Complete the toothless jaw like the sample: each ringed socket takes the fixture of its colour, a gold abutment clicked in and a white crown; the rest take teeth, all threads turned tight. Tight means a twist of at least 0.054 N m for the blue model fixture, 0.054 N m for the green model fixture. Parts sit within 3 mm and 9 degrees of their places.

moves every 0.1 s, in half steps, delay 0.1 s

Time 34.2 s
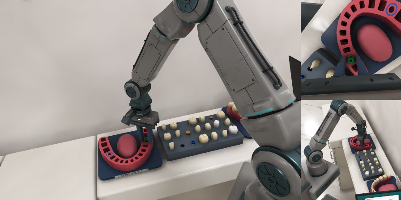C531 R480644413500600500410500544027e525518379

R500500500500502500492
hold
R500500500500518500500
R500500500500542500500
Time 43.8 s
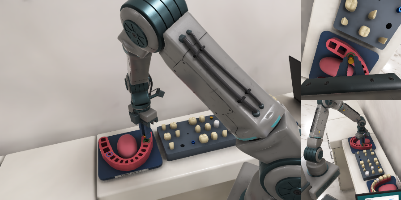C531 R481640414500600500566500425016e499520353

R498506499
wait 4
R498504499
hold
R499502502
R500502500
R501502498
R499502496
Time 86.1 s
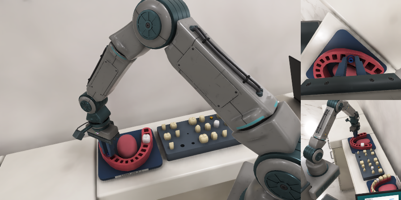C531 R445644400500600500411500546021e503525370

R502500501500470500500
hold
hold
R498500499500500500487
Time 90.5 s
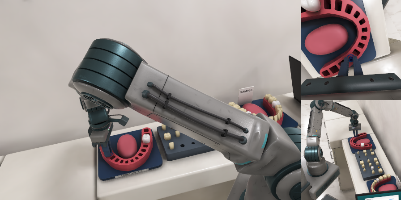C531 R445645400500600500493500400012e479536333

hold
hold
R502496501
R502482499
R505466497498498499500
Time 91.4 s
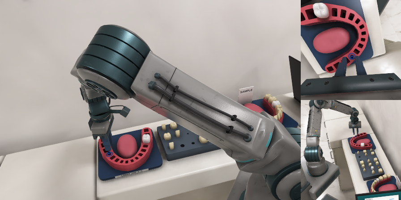C531 R449635401500600500495500400025e483530333

R610494546500492500500
R612498546500492500500
R612500546501492498500
R611502548501492498500
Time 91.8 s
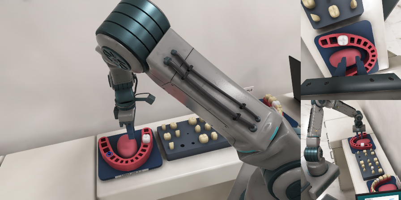C531 R471633410499600500500500400025e491522341

R611500548500492500500e531486548
R612500546500492500500e533488548
R610500546501492498500
R612500546501492498500
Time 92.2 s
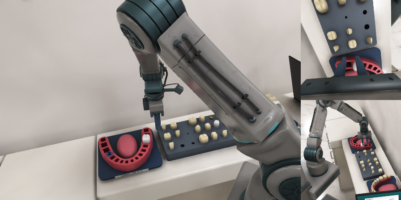C531 R496633420499600500507500400025e499519351

R611500548500492500500
R611500548500492500500
R612500546501492498500
R610500546501492498500
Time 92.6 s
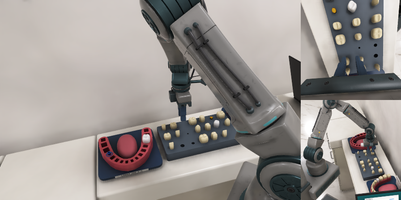C531 R520633431499600500513500401025e508517364

R600500543500492500500
R589500538500494500500
R568502526501496498500
R547504519501496498500
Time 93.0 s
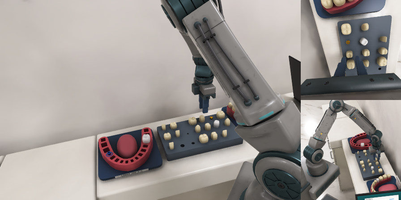C531 R542633440499600500518500402025e518519375

R524504511
hold
hold
hold
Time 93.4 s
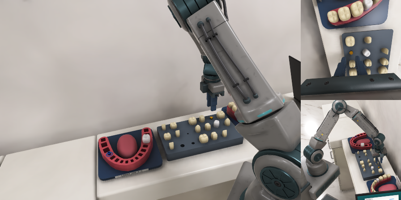C531 R549634442500600500520500402025e521520379

R501522498
R502544499
R502550499
R502542501502500501500
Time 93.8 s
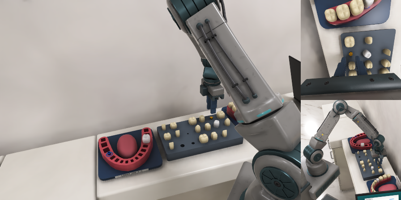C531 R549639442500600500520500402025e520522381

R500532500
R500524500
R500514500
R500506500
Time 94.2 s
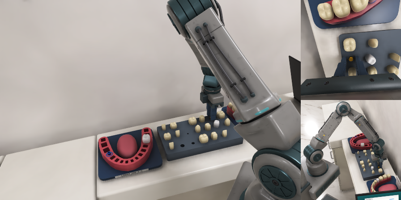C531 R549646442500600500520500402025e520525385

hold
hold
R500500500500500500475
hold
hold
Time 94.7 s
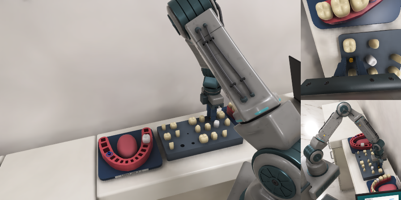C531 R549647442500600500520500402025e521526386

hold
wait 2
R501488498
R501474498
R501462498
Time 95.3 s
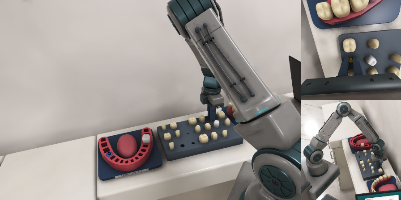C531 R549646442500600500520500402012e521525385

R496454499500498500500
R481448493500484500500e493474463
R459448483498470499500
R428466468498460499500
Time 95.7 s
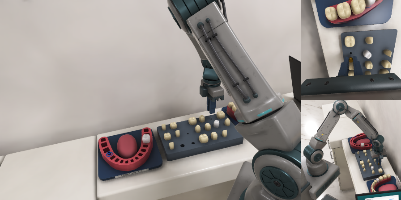C531 R548636441500600501525501403012e520520379

R401486459500454500500
R388496454500448500500
R387498451500442500500
R389500452500438500500
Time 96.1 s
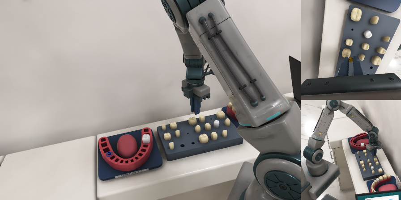C531 R528632433500600500556500417012e516514367

R386500453500436500500
R386500453500434500500
R386500453500432500500
R389500452500430500500
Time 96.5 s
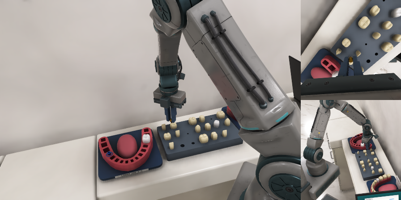C531 R503632423500600500589500454012e512512358

R388500454500432500500
R386500453500434500500
R386500453500434500500
R389500452500436500500
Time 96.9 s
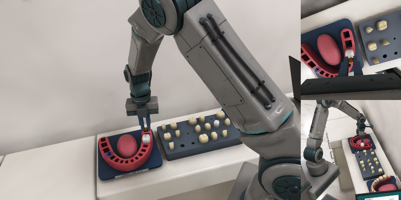C531 R478632413500600500600500504012e507513353

R391500452499442502500
R397508458499446502500
R412516464500450500500e460530494
R440526476500456500500
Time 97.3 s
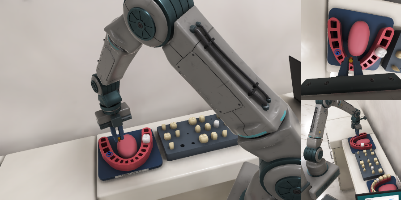C531 R454632403500600500588500548012e500518351

R467530485500466500500
R488522497499480502500
hold
R502500499500500500500
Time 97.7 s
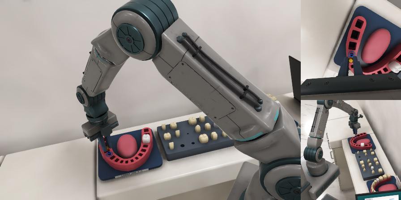C531 R445638399500600500572500569012e495523352

hold
R500500500497500497500
R501506504483500485500
R501510504469500475500
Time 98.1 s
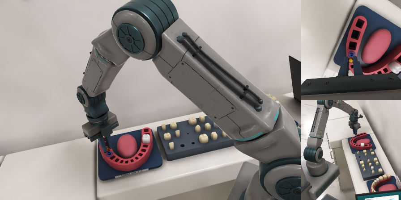C531 R445638399500600499572500569012e495523352

R501508504476500481500
hold
hold
hold
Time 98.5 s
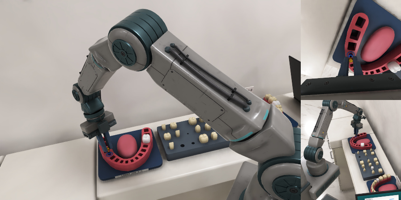C531 R446639400513598484572502569012e490531359

hold
R500502500
R500506500
R500510500
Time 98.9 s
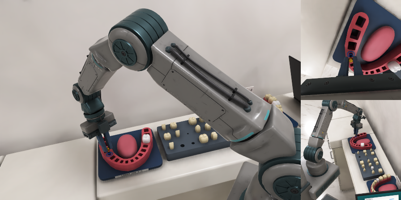C531 R446639400512598484572502569012e490531358

R500510500
R500508500
R500500500
hold
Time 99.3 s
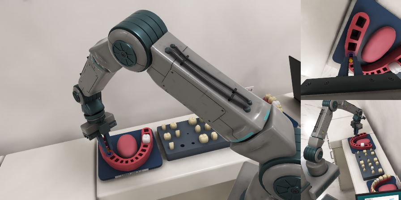C531 R446640400512598484572502569012e490531359

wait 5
R500502500
hold
R502504501
hold
R500504500
hold
hold
hold
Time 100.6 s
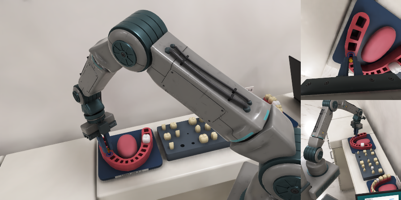C531 R446640400512598484572502569012e490531359

R501504502
R501502502
R502502501
R502502499
hold
R503504497
R501502496
R499502496
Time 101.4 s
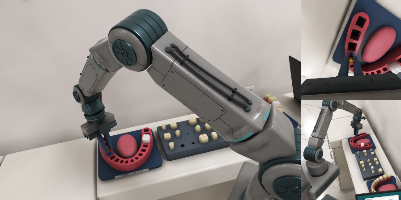C531 R446640400512598485572502569012e490531359

R499504498
R497504497
R496504499
hold
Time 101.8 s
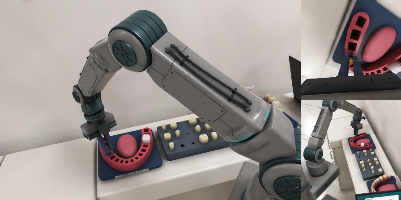C531 R446640400513598484572502569012e490531359

R496504501
R495504503
R497504503
R499504502
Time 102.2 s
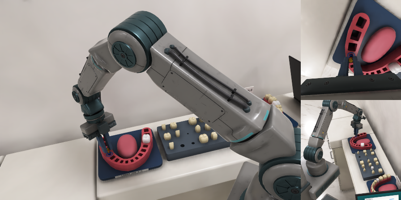C531 R445641400513598484572502569012e490532359

R503504503
R504502501
R506502502
R506502500
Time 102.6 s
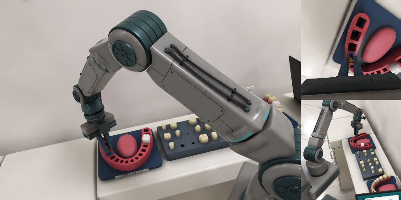C531 R445641400512598484572502569012e490531359

R509502498
R507502496
R507502496
R507502496
